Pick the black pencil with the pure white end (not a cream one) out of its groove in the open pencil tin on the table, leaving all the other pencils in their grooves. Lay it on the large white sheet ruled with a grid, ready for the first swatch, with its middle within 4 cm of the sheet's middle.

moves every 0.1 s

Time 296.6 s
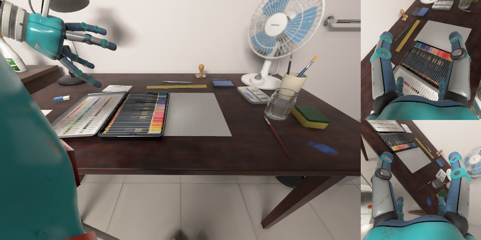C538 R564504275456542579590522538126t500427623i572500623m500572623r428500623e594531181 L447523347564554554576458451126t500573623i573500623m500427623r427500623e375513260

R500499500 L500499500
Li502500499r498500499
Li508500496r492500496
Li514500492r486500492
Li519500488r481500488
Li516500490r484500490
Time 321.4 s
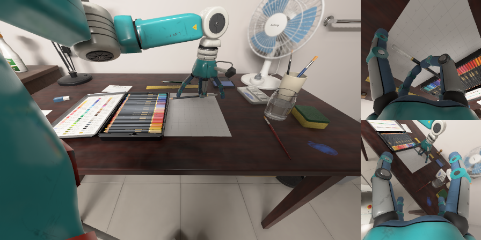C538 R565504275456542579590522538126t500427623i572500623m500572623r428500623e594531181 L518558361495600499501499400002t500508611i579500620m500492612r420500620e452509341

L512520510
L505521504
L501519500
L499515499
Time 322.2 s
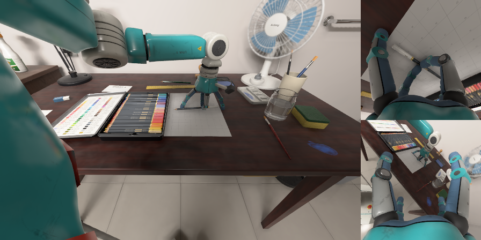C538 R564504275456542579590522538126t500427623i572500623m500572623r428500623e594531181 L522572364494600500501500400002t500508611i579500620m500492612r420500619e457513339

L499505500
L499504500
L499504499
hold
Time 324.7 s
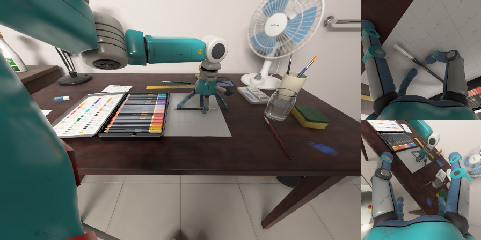C538 R565504275456542579590522538126t500427623i572500623m500572623r428500623e594531181 L522574364495600500501500400027t500521612i594500611m500480611r406500611e457513338

Li502500498
Li502500498
hold
Li504500496
L500498500i505500495
L500497500i503500497
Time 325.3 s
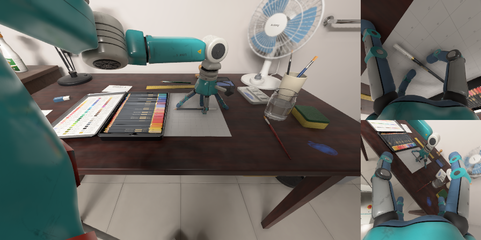C538 R565504275456542579590522538126t500427623i572500623m500572623r428500623e594531181 L522574364495600500501500400034t500523611i595500610m500476611r404500608e457513338

L500496499i503500497
L499494499
L499492500
L499485500e498499501
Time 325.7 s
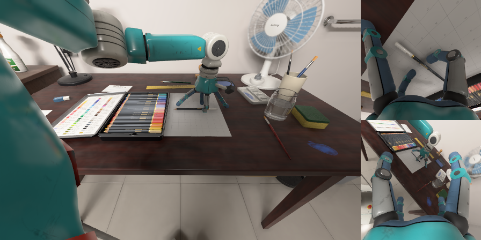C538 R565504275456542579590522538126t500427623i572500623m500572623r428500623e594531181 L522571364495600500501500400034t500523611i594500610m500476611r404500608e457513339

L498477498
L494469493
L491462489
L486461484
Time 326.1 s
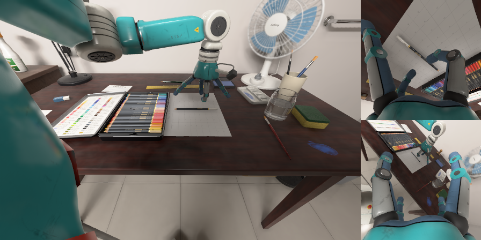C538 R564504275456542579590522539126t500427623i572500623m500572623r428500623e594531181 L519557360495600500501500400034t500523611i594500610m500476611r404500608e453510341

L483464480e478479513
L482472479e477472515
L484479482e481475511
L490488489e490484506
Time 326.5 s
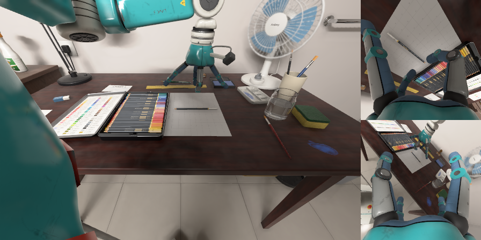C538 R564504275456542579590522539126t500427623i572500623m500572623r428500623e594531181 L513547353495600500501500400034t500523611i594500610m500476611r404500608e444500346

Le497495502
hold
hold
hold
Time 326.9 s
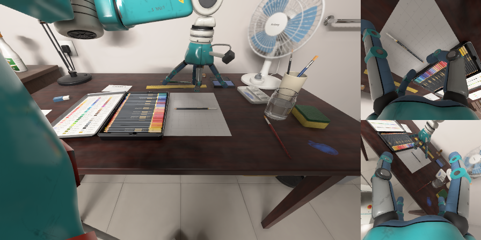C538 R564504275456542579590522538126t500427623i572500623m500572623r428500623e594531181 L512546352495600500501500400034t500523611i594500610m500476611r404500608e443498347

hold
hold
hold
hold
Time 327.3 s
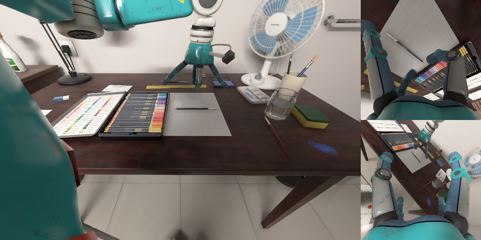C538 R564504275456542579590522538126t500427623i572500623m500572623r428500623e594531181 L512546352495600500501500400034t500523611i594500610m500476611r404500608e443498347

hold
hold
hold
hold
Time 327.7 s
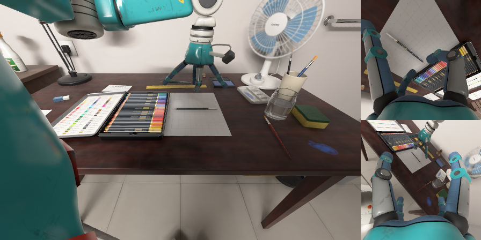C538 R564504275456542579590522538126t500427623i572500623m500572623r428500623e594531181 L512546352495600500501500400034t500523611i594500610m500476611r404500608e443498347

done
